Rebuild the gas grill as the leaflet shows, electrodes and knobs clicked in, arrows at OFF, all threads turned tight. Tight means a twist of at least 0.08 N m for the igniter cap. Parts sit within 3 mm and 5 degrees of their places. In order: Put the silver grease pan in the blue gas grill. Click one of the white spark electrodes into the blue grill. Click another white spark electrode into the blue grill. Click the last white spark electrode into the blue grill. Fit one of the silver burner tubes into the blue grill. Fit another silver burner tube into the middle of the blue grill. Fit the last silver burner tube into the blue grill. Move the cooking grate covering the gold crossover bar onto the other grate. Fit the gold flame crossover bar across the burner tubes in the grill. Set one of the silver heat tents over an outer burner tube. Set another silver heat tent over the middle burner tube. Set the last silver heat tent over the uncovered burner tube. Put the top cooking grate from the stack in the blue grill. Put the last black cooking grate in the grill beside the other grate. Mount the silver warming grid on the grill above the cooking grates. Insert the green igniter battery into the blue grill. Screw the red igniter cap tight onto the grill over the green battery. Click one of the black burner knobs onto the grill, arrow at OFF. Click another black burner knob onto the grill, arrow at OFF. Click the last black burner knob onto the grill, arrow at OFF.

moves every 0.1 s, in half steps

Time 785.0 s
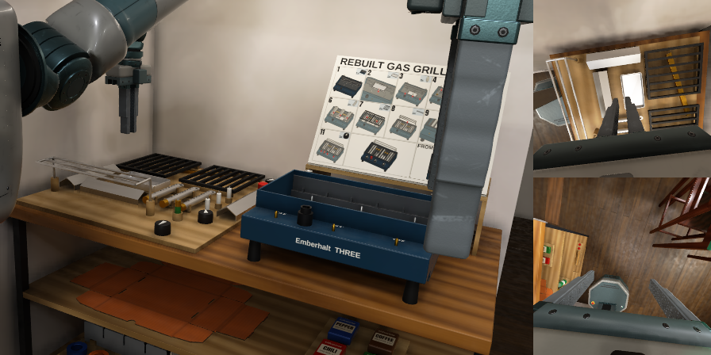C516 R532524338500600500471500404128e460472294 L411574600500600499541501591016e461467545

L486610509503502500500e497574540
L490592504
L494566500
L497546500
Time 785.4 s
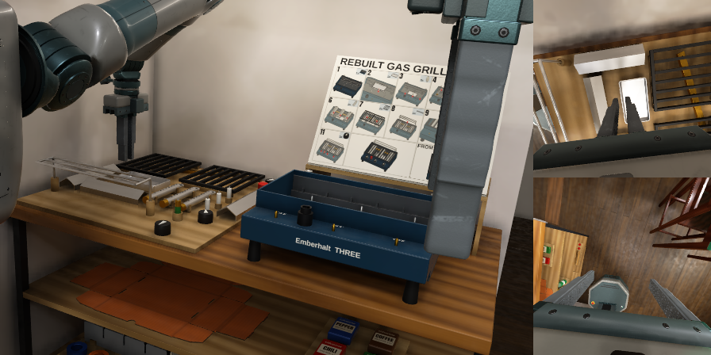C516 R532524338500600500471500404128e460472295 L410591601500600500542500591016e459478551

L499524499
hold
L499500499
hold
hold
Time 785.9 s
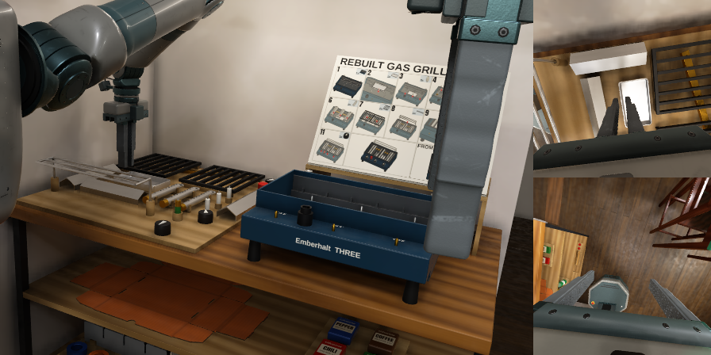C516 R532524338500600500471500404128e460472295 L410595601500600500542500591016e459480552

hold
hold
L496496499
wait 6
L500514494
L501534490499500499500
